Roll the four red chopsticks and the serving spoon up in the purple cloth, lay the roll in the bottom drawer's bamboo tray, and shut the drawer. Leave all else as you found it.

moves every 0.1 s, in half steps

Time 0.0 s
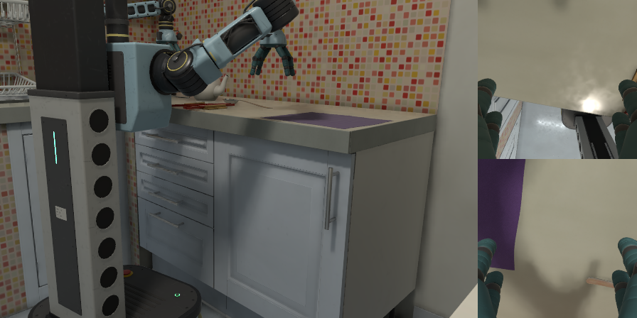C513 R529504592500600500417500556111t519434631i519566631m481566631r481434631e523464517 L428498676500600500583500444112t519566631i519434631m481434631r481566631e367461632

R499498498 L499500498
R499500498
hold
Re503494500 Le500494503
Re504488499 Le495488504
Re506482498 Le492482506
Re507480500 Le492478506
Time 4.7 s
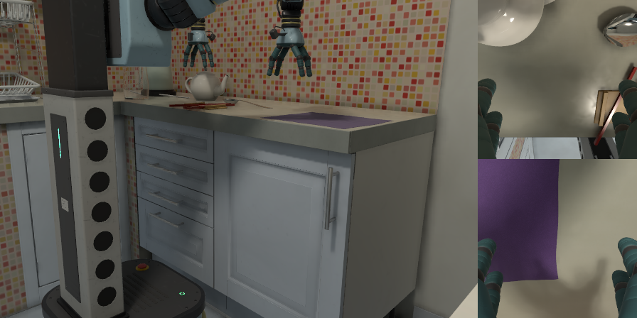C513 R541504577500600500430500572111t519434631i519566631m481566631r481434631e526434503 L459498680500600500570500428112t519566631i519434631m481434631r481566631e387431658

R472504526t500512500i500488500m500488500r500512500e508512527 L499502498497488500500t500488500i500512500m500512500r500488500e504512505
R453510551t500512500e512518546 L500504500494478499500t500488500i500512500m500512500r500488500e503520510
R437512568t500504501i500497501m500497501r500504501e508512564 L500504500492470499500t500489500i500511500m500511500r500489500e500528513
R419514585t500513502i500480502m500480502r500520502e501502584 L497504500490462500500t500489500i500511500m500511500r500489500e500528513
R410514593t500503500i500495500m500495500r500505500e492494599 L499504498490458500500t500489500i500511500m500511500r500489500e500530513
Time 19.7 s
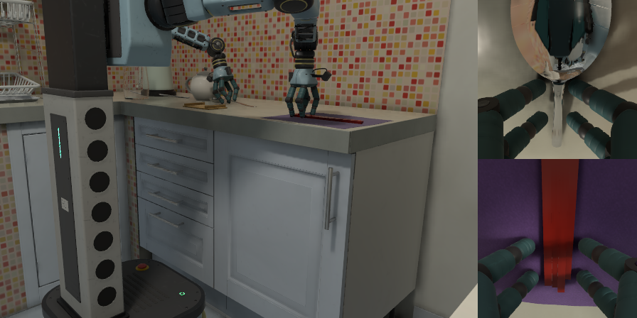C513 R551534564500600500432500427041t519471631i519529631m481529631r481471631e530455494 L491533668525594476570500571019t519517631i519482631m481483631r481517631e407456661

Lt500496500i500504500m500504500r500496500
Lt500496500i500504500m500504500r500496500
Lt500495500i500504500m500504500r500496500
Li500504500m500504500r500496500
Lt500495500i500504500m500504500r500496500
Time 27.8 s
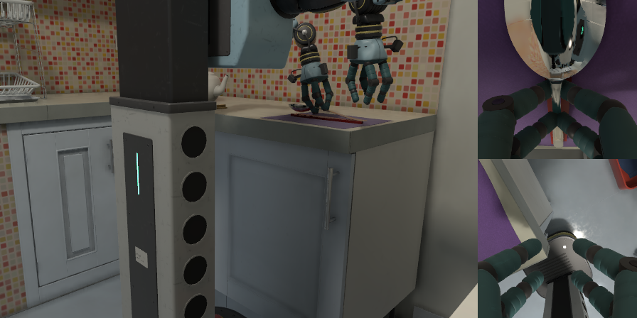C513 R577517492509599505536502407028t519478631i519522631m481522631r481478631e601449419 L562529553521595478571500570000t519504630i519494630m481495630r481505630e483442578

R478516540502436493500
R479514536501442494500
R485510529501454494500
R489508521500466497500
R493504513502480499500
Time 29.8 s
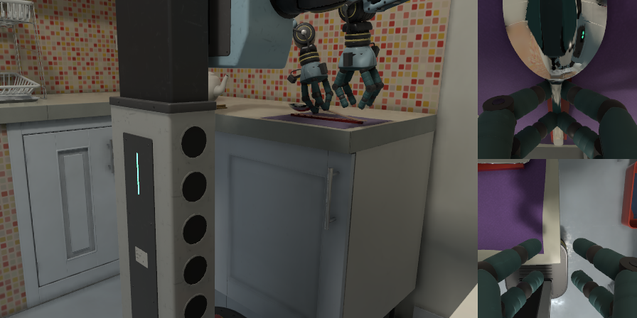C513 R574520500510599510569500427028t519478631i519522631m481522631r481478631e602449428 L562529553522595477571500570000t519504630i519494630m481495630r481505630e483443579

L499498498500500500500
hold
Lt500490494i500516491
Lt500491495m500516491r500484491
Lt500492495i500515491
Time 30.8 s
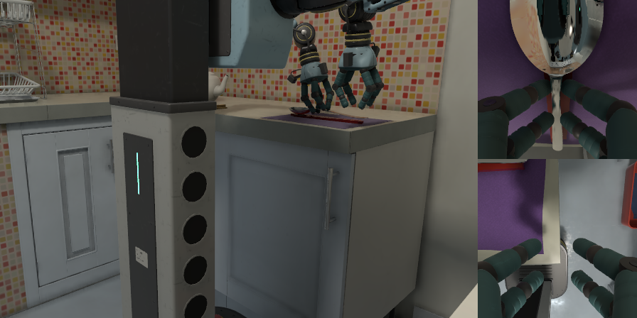C513 R574520500510599510569500427028t519478631i519522631m481522631r481478631e602449428 L562529552522595477571500570014t519514630i519485631m481486630r481513630e482443579

Lt500514501i500488501
L497500500t500505500i500495500r500506500
Li500501500r500502500
L497492500504500502500t500498500
L499476498505500504500
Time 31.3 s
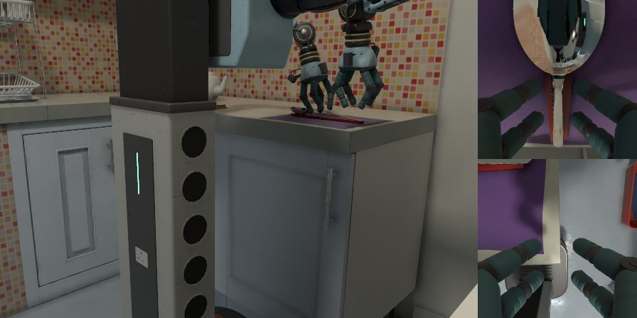C513 R574520500510599510569500427028t519478631i519522631m481522631r481478631e602449428 L562529553522595478571500570028t519522631i519478631m481478631r481522631e483443578

L494460499t500501500i500499500m500498500r500501500
L488448497t500501500i500499500m500499500
L478452497501512502500
L470466497503532500500
L460484498506552501500
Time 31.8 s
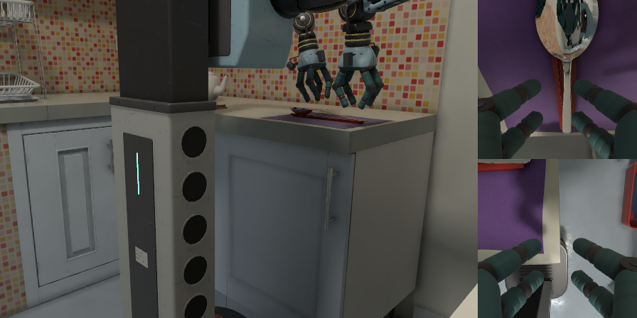C513 R574520500510599510569500427028t519478631i519522631m481522631r481478631e602449428 L559520552519596478578499562030t519523631i519477631m481477631r481523631e479438578

L450496498506564501500
L439504496506572501500
L435506494506574501500
R494500502498500501500 L432508494507574502500
R486504505494500505500 L432508494507574502500e480504507
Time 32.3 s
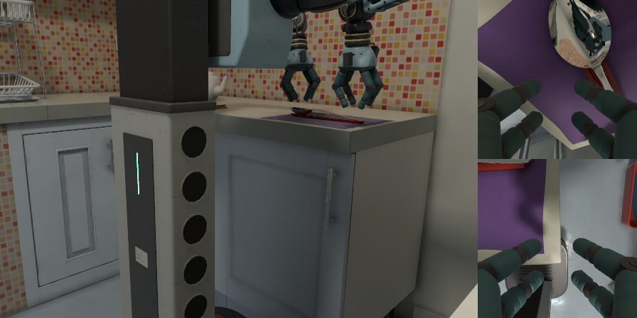C513 R574520500509599509569500427028t519478631i519522631m481522631r481478631e602449428 L546521552506597476599498514030t519523631i519477631m481477631r481523631e473441582

R478508511488500511500 L432508494507576502500
R469510519482500516500 L434508495506576501500
R461512525479500521500 L434508495507576502500
R456514528477500525500 L432508494507574502500
R459514526478500524500 L434508493507572502500
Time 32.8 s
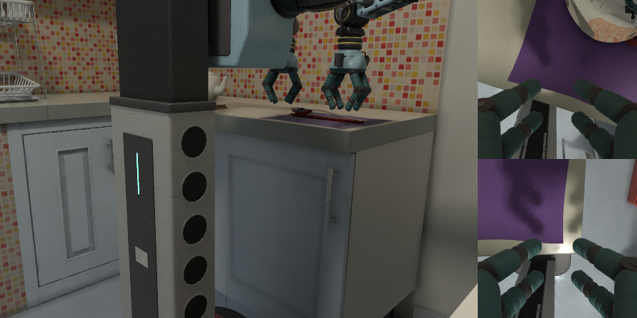C513 R566523504495600495569499427028t519478631i519522631m481522631r481478631e603450439 L531523551493598482591499459030t519523631i519477631m481477631r481523631e468442583

R466512518482500519500 L437506493506568501500
R477506513490500513500 L445506494506560501500e481496502
R486502505495500506500 L456504496504548502500
L472504496504532502500
R499500498 L486500498501516502500
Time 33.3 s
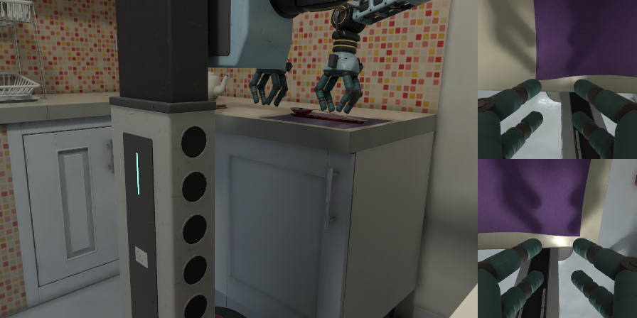C513 R563524506488598488569499428028t519478631i519522631m481522631r481478631e602452446 L521524550487599489570502428030t519523631i519477631m481477631r481523631e463441584

hold
hold
L499500498
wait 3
L500500497
hold
hold
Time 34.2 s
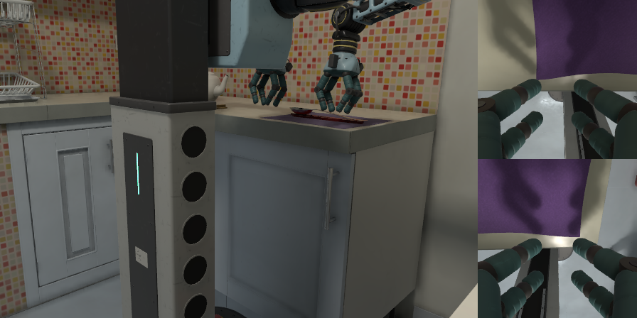C513 R563524506488599488569500428028t519478631i519522631m481522631r481478631e602452446 L521524550486598489569502428030t519523631i519477631m481477631r481523631e464441584

hold
R499516496 L498516497499500498500
R498532494 L495532496
R500542493501500502500 L495540496499500498500
R499538496 L495538496499500498500
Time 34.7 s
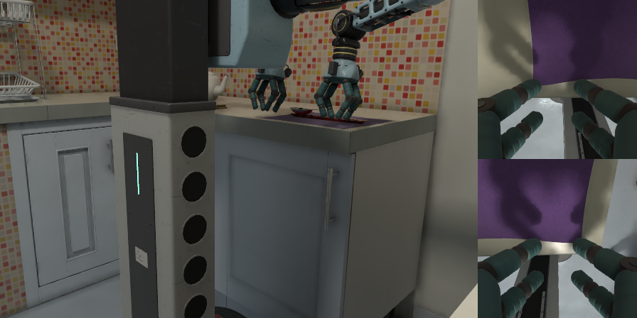C513 R563529506487598488569500428028t519478631i519522631m481522631r481478631e602454447 L521529550487598488569501428030t519523631i519477631m481477631r481523631e464443584

R499534496 L498534497
R498528497 L498528497
R499518498 L499518498
hold
hold
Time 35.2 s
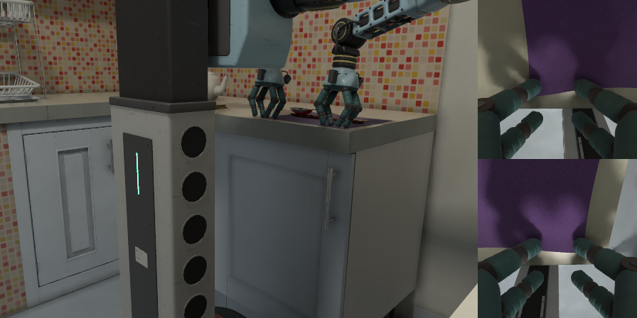C513 R563533506487599488569500428028t519478631i519522631m481522631r481478631e602456447 L521533549488599488569500428030t519523631i519477631m481477631r481523631e465445585

Lt500499500
Li500501500
Ri500500501
Rt500499501
Rt500504500i500496500m500495500r500504500 Lt500495500i500505500m500504500r500495500
R498502501 L500502497
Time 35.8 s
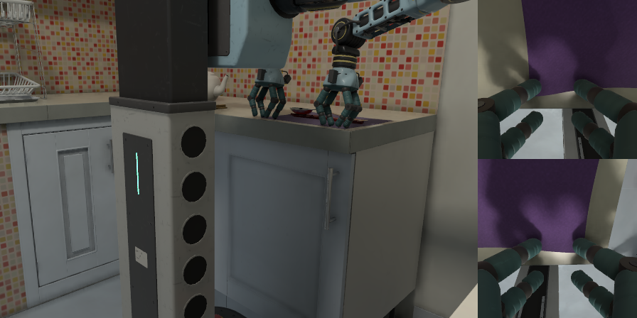C513 R563533506488599489569500428028t519478631i519522631m481521631r481478631e602456447 L521533549488599489569500428029t519522631i519477631m481478631r481522631e465446585

R497502502t500505500i500495500r500504500 Lm500504500
R495502504t500505500m500495500r500504500 L502504496t500495500i500505500m500504500r500495500
R495502504t500505500i500495500r500504500 L501504494t500495500m500504500
R494504505t500505500i500495500m500496500r500504500 L502502493t500495500i500504500m500504500r500495500
Rt500505500i500495500m500495500r500504500 Lt500495500i500504500m500504500r500495500
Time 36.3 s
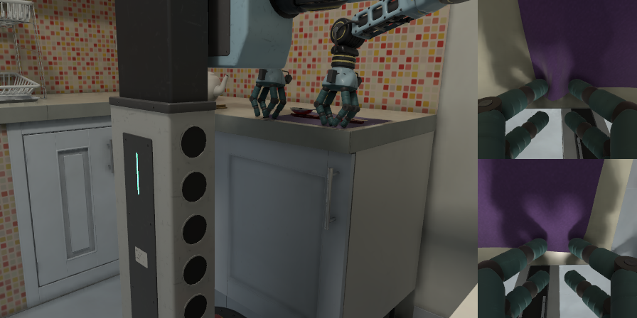C513 R562533506487599489569500428018t518484631i519518631m481514631r481484631e602456448 L522533549488599488569500428017t519517631i519484631m481484631r481515631e466446585

R494502502t500505500i500495500r500504500 L501502494t500495500i500504500m500504500r500495500
R494502502t500505500i500495500m500495500r500504500 L501504494t500495500i500504500m500504500r500495500
R492502503t500506500i500495500m500495500r500504500 L502504493t500494499i500504500m500504500r500495500
R494502505t500506500i500495500m500495500r500504500 L502502493t500494499i500504500m500504500r500495500
Rt500506499i500495500m500495500r500504500 L502502496t500495500i500504500m500504500r500495500
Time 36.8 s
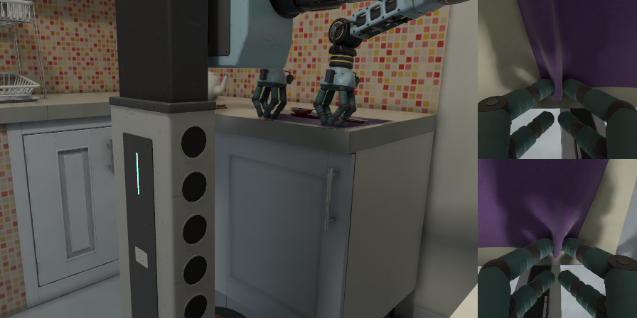C513 R561533508487599489569501428006t518490632i519512631m481508631r481490631e602456449 L523533547488599488569500427006t519512631i519489631m481490631r481508631e468446584

R494504502t500506499i500495500m500495500r500504500 L502502496t500495500i500504500m500504500r500495500
R496504501t500506499i500494499m500495500r500504500 Lt500495500i500505500m500504500r500495500
Rt500501499i500493499m500495500r500505500 L500504497t500494500i500505500m500505500r500495500
R497502500m500495499r500506499 L499504498t500499499i500502499m500501499r500497499
Ri500493499r500507499 Lt500487494i500519491m500519491r500481490
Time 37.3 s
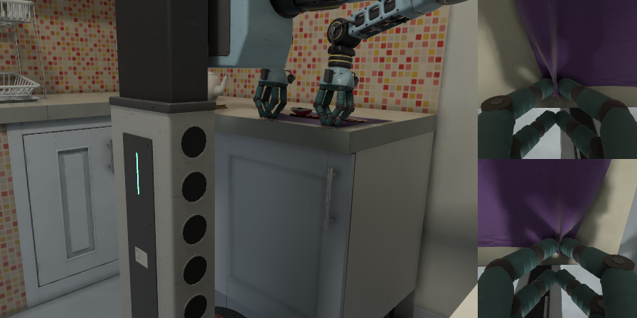C513 R561533508488599489569500427001t518492631i519509632m481505633r481492632e602456450 L523533547488599489569500428002t519508632i519490632m481491632r481505632e468445584

Rr500508499 Lt500477486i500534478m500534478r500467476
Ri500494500 Lt500471480i500542466m500542466r500459464
Rt500501500i500494499
Ri500493499 L499502498498500501500
R501494504496500505500t500507497i500489495m500486494r500514493 L501494502495500504500
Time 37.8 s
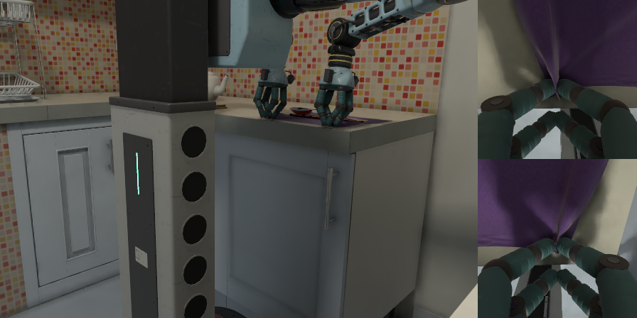C513 R561533508488599488569500427000t518490632i519507632m481506633r481494634e602456450 L523533547488599489569500428000t519506631i519492631m481494631r481503632e469446584

R505486506493500508500t500518491i500473484m500470482r500530481 L505484506492500506500
R507476510492500509500t500527483i500462469m500459467r500542466 L507474510492500509500
R508474507492500509500t500528482i500461468m500458465r500542465 L508472507492500509500t499476486i500536475m500535475r500465473
R505480506t500522487i500468476m500465474r500535474 L505478504t499481490i500529483m500527483r500472481
Rt500517492i500475485m500473483r500527483 L503488500497500502500t500486493i500523488m500521488r500478487
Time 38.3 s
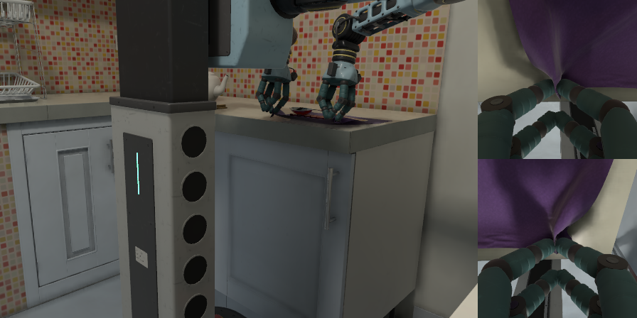C513 R562529510482597484569500427000t518491631i519506632m481505633r481495633e601456451 L525529549483597483569500428000t519506631i519491631m481494631r481503632e469445584

R500496500t500515493i500477487m500475485r500525485
hold
Lm500522488
hold
hold
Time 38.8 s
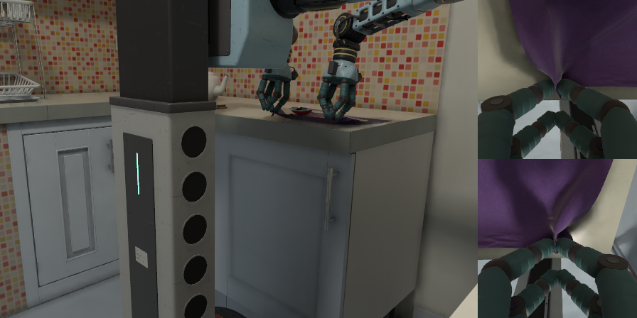C513 R562529510482597483569500427000t518491631i519506632m481505633r481495633e601456451 L525529549482597483569500428000t519506631i519491631m481493631r481503632e469445584

R506490505498500501500 L505490506498500501500
R515480513497500502500 L514480515498500504500
R527474525492500506500 L526474528494500509500
R537474535488500511500 L537474535490500513500
R543478540485500517500 L544476542485500517500
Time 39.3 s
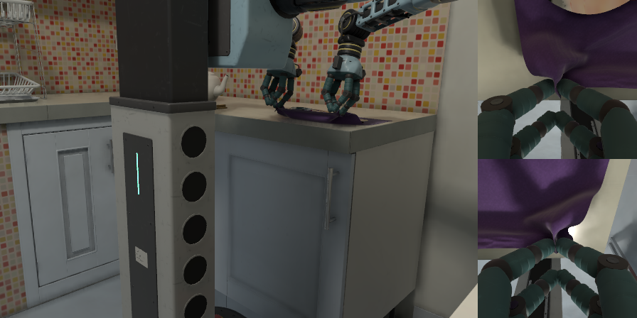C513 R566525513479596479569500427000t518491631i519506632m481505633r481495633e601456454 L528525552478595480569501428000t519506631i519491631m481493631r481503632e472446584

R547480545483500518500 L548478546484500515500
R548486546485500517500 L548482546485500514500
R548494546487500513500t500518491i500473483m500471481r500530481 L547488545488500511500t499483491i500527484m500526484r500473483
R546502543492500509500t500521489i500470479m500467477r500533477 L544496542490500510500t499480489i500531481m500530481r500470479
R540512540492500506500t500524487i500466476m500464473r500537473 L542502538493500508500t499477487i500535477m500533477r500467475
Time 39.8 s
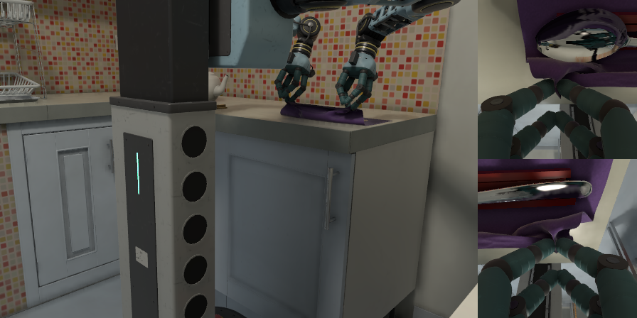C513 R576522523467589469569500427000t518491631i519506632m481505633r481495633e596459465 L539522562468590469569500428000t519506631i519491631m481493631r481503632e483450581

R537516535t500526484i500463471m500461468r500540468 L537506535496500505500t500475484i500538473m500536473r500464471
R531520531t500528482i500460467m500458464r500542464 L531508531t500473482i500540469m500539469r500461467
R529520528t500529481i500459465m500457462r500543462 L529508528t499471480i500541466m500540466r500460464
R525520523 L527508525t499473483i500539470m500538470r500462468
R518512514 L525510523t500478488i500533479m500531479r500468477
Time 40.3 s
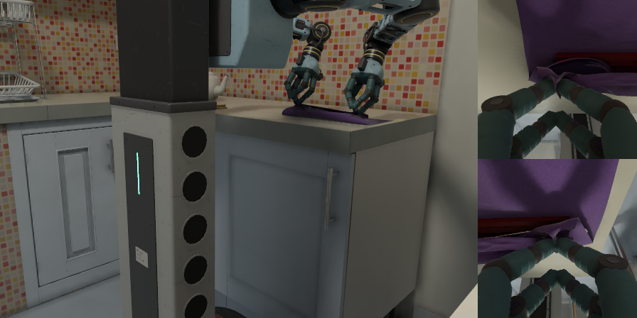C513 R584526530466588467569500427000t518491631i519506632m481505633r481495633e591463474 L546523569466588467569500428000t519506631i519492631m481494631r481503632e492455576

L523510523t500484492i500525486m500524486r500476485
Rt501525485i500464473m500462470r500538470 L517506515t500485493i500523488m500521488r500478487
Rt501519490i500471481m500469479r500531479
R498500497t500515493i500477487m500475485r500525485 L500500500m500522488
hold
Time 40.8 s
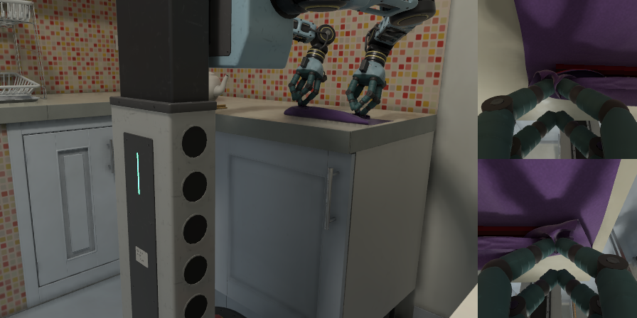C513 R585527531466588467569499427000t518491631i519506632m481505633r481495633e590464475 L550525573466588468569500428000t519506631i519491632m481493631r481504632e496458574

hold
hold
hold
hold
hold
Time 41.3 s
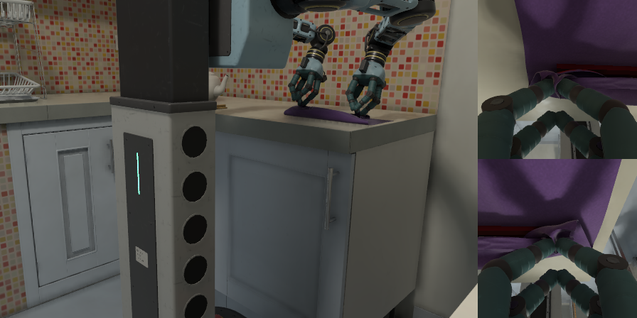C513 R585527531466588467569499427000t518491631i519506632m481505633r481495633e590464475 L550525573466588468569500428000t519506631i519491632m481493631r481503632e495458574

hold
hold
hold
hold
hold
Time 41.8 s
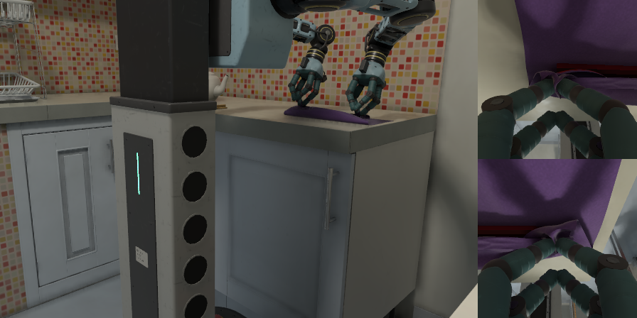C513 R585527531466588467569499427000t518491631i519506632m481505633r481495633e590464475 L550525573466588468569500428000t519506631i519491632m481493631r481503632e495458574

hold
hold
hold
hold
hold
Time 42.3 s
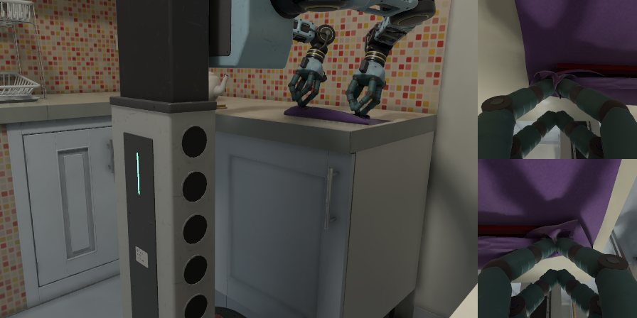C513 R585527531466588467569499427000t518491631i519506632m481505633r481495633e590464475 L550525573466588468569500428000t519506631i519491632m481493631r481503632e495458574

Rt500513494i500480489m500478487r500522487 Lt499488493i500520489m500519489r500481488
Rt500503497i500494495m500493494r500508494 Lt499498497i500508495m500506495r500495495
Rt500493500i500509499m500510498r500491498 Lt499510500i500493499m500491499r500511499
Rt500489500i500515499m500515498r500485498 Lt500514501i500487500m500486500r500517500
Rt500488501i500516500m500514500 Lt500514501i500485501
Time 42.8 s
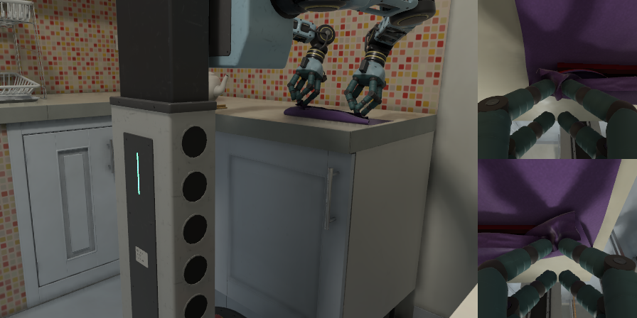C513 R585527531466588467569499427010t518485631i519512631m481512631r481489631e590464475 L550525573466588468569500428011t518515631i519487630m481487630r481511631e495458574

Rt500494500i500509500 Lt500507500i500491500
Lt500502500i500497500r500504500
hold
R499500498503500498500t500498500i500502500m500502500r500497500 L497500500502500499500t500501500i500499500m500498500r500502500
R500500497508500494500m500502500 L497500500505500494500
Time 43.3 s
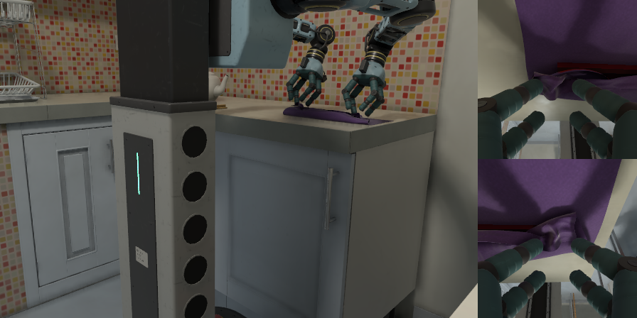C513 R585527531467589468569499427026t518479631i519521631m481521631r481479631e590464475 L550525573466588468569500428027t519522631i519479631m481479631r481521631e495458574

R501502494515498486500 L496500501512500486500e478476514
R501502492521500479500 L494500499520500480500
R500502493528500474500 L493502500525500473500
R502504493533500470500e528466448 L493502500528500471500
R511504504533500467500 L502502509529500468500
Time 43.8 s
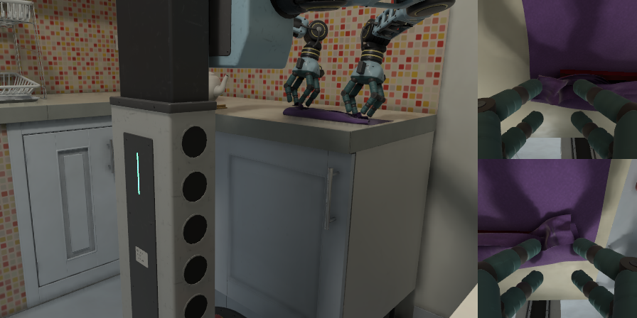C513 R586529531481597482569500428029t518477631i519523631m481522631r481477631e596459466 L549526574480596481569501428028t519523631i519478631m481478631r481522631e487451578

R523504517531500469500 L515502519529500468500
R532504529528500471500 L526504528527500469500
R537506535526500475500 L533506533525500473500
R542504538523500477500 L537506535522500476500
R550498542518500481500 L539504538521500479500
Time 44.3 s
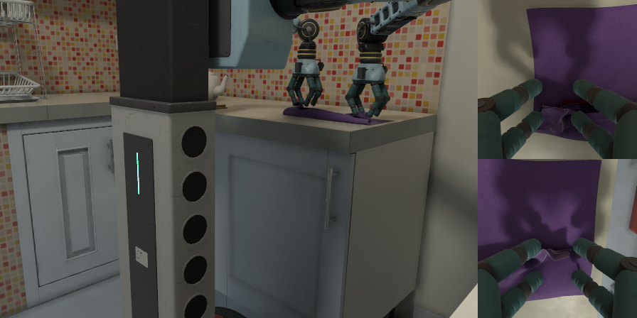C513 R593530537502600503569501428029t518477631i519523631m481522631r481477631e598456462 L555527580501600500569500428029t519523631i519478631m481478631r481522631e482447580

R561486547515500483500 L547498545518500481500
R572472551513500487500 L556486553513500485500
R572464548510500490500 L557480555512500489500
R563466540507500492500 L549478548508500491500
R542476526505500494500 L534482532
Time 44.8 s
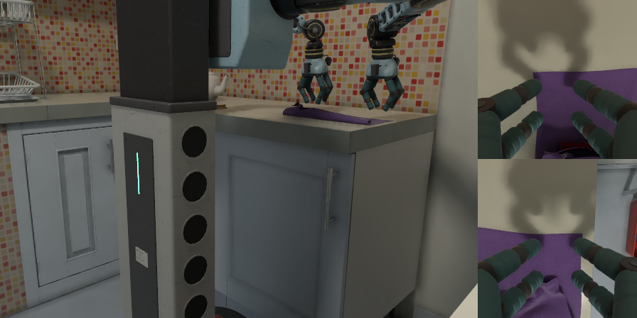C513 R608525548511599511569500428029t518477631i519523631m481522631r481477631e595456466 L567525591511599510569500428029t519523631i519478631m481478631r481522631e487449578

R521486511 Le518502491
hold
R500496500 L499498498502500499500
hold
hold
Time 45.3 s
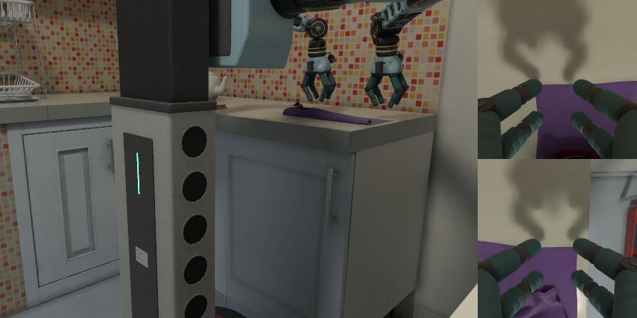C513 R611523550513598512569500428029t518477631i519523631m481522631r481477631e595455468 L569524593512599512569500428029t519523631i519478631m481478631r481522631e489449577

hold
R503510500 L504508505
R508522504 L507520510
R513534507 L512532516502500499500
R516538511 L513538517
